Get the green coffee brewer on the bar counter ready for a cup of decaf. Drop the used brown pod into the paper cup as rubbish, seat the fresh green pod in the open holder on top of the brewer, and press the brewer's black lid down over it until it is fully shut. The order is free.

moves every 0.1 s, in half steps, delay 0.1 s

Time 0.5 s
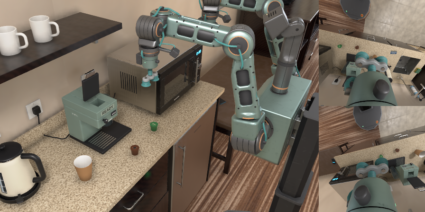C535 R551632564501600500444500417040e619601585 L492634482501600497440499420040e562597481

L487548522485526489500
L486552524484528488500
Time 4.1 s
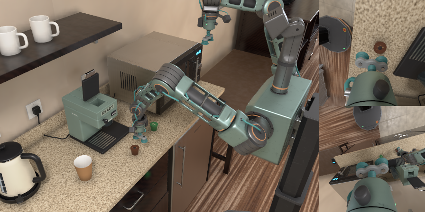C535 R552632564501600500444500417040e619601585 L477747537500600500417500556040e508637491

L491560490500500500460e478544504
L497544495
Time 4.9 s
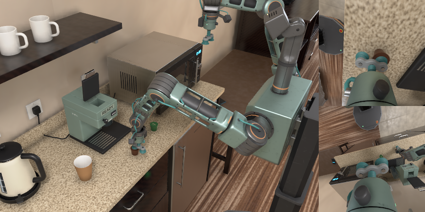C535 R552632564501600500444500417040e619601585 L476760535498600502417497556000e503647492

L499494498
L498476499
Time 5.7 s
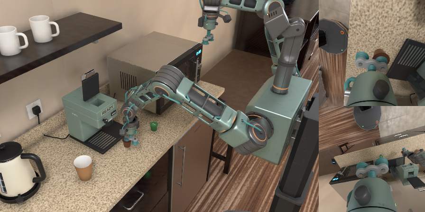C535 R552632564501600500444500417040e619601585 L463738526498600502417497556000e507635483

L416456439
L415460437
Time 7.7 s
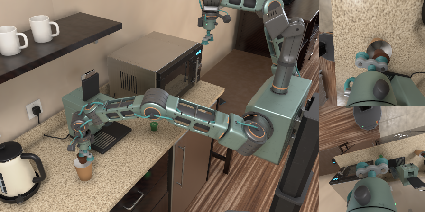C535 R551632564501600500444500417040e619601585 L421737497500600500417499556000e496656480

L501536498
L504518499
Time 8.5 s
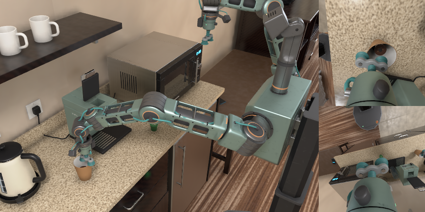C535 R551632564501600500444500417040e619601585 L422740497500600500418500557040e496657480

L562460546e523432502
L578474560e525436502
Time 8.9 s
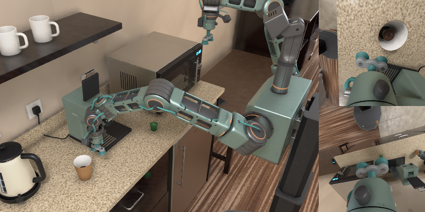C535 R552632564501600500444500417040e619601585 L438735509499600500418499557040e501644480

L584502569
L583500571
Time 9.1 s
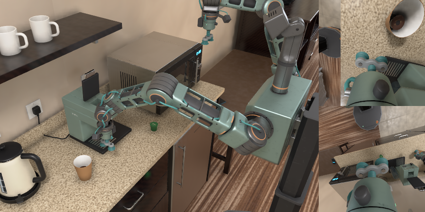C535 R551632564501600500444500417040e619601585 L447735516499600500418499557040e504639482

L580500576
L576502579e516488529
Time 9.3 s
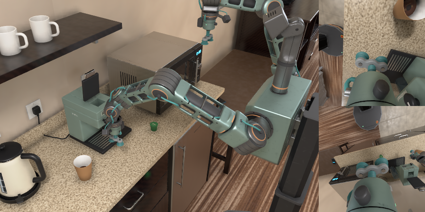C535 R551632564501600500444500417040e619601585 L453735522499600500418499557040e505638483

L574502584e513496534
L570504585
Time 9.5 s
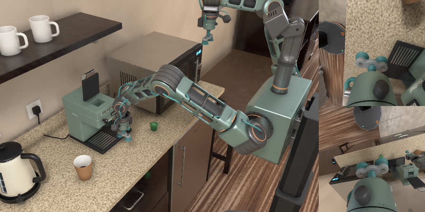C535 R552632564501600500444500417040e619601585 L464735533499600500418500557040e508636488

L566506586
L564506589
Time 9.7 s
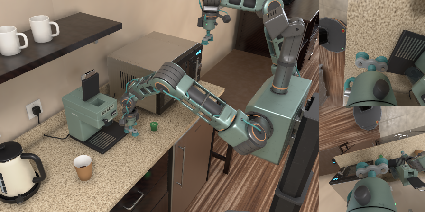C535 R551632564501600500444500417040e619601585 L469736540500600500418500557040e508636491

L565506591
L564506589
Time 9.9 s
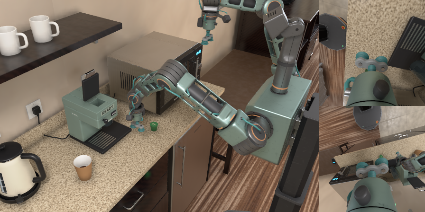C535 R551632564501600500444500417040e619601585 L476736550500600500417500556040e511636497

L562504589
L562504589
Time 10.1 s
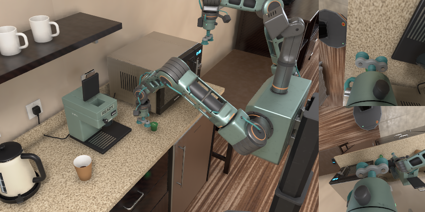C535 R551632564501600500444500417040e619601585 L485737562500600500417500557040e515638507

L562506587e526524559
L562506587
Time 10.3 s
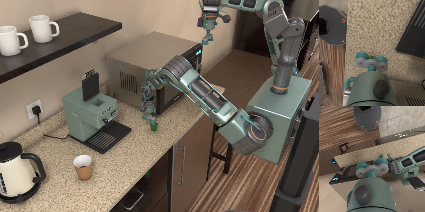C535 R551632564501600500444500417040e619601585 L490738569500600500418500557040e517639510

L556504580
L543502561
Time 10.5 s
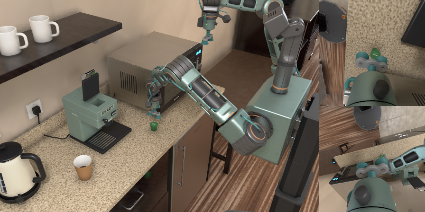C535 R551632564501600500444500417040e619601585 L496738578500600500418500557040e520642517

L529502542
L516502521
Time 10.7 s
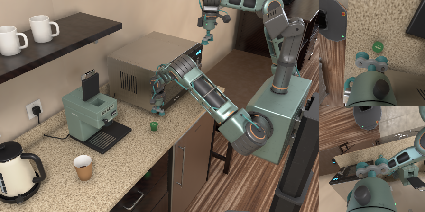C535 R552632564501600500444500417040e619601585 L501739584500600500417500556040e523643522

hold
hold
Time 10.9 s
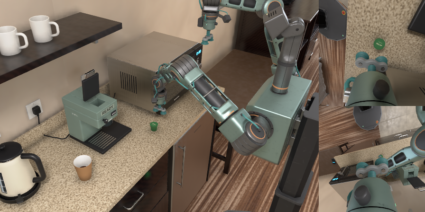C535 R552632564501600500444500417040e619601585 L502739586500600500418500557040e525644524

hold
L497516497
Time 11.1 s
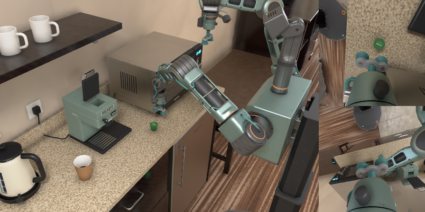C535 R551632564501600500444500417040e619601585 L502739586500600500418500557040e525644524

L494536493
L491562488
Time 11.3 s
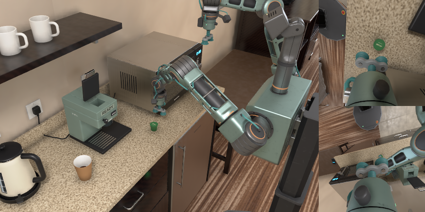C535 R552632564501600500444500417040e619601585 L502741585500600500418500557040e524645524

L488576487
L490572486
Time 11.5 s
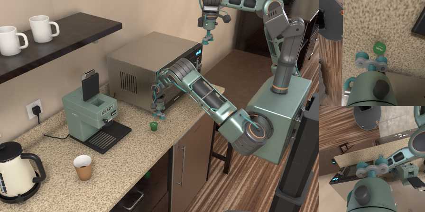C535 R551632564501600500444500417040e619601585 L500751584500600500418500557040e522651525

L493556489500500500460
L497542495
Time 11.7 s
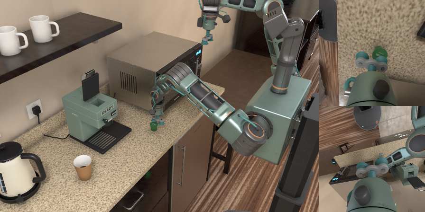C535 R551632564501600500444500417040e619601585 L499757582500600500417500556040e520655526

L499530498
L502518499
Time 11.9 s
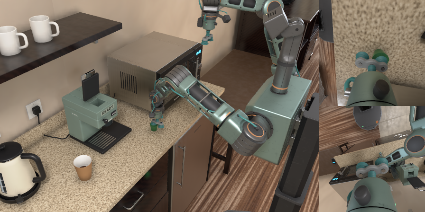C535 R551632564501600500444500417040e619601585 L499760582500600500418500557000e520657526

hold
hold
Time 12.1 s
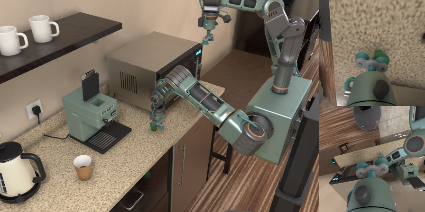C535 R552632564500600500444500417040e619601585 L499760582499600501417498556000e520657526

hold
hold
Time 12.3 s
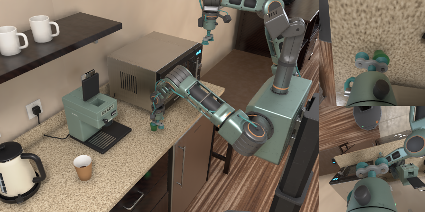C535 R552632564501600500444500417040e619601585 L499761582498600502417498556000e520657526

hold
L500490500
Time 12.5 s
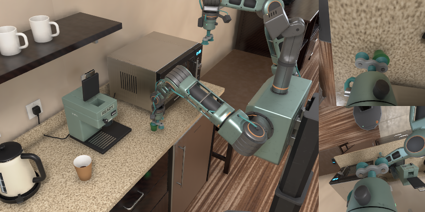C535 R552632564501600500444500417040e619601585 L499761582498600502417497556000e520657526

L500468500e498486492
L497438497
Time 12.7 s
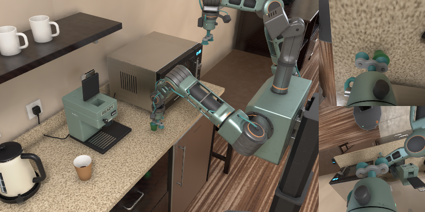C535 R551632564501600500444500417040e619601585 L499758582498600502418497557000e520655525

L493418489
L486408479497500497500
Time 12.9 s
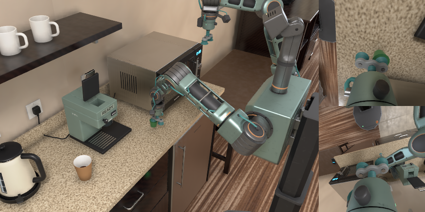C535 R551632564501600500444500417040e619601585 L499752582498600502418497557000e520653524

L477406469
L467414459497500497500
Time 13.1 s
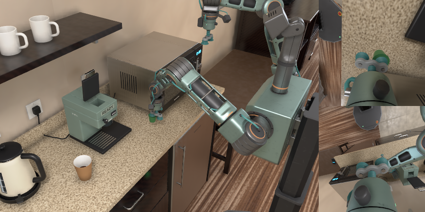C535 R552632564501600500444500417040e619601585 L497742579497600502418496556000e521645520

L456420451499500498500
L455424448
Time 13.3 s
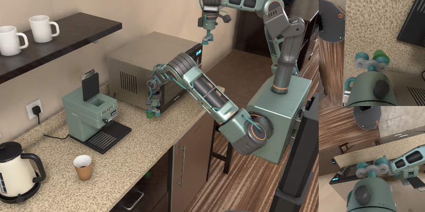C535 R552632564501600500444500417040e619601585 L493732575496600503418495556000e521638515

L454426444498500499500
L454426444498500499500e500464451
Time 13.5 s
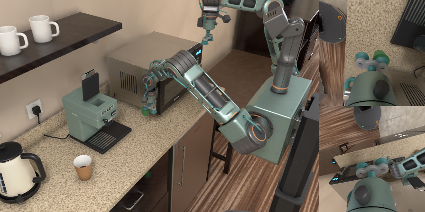C535 R551632564501600500444500417040e619601585 L488724569495600504418494556000e521632509

L455424446498500499500
L452426444498498499500
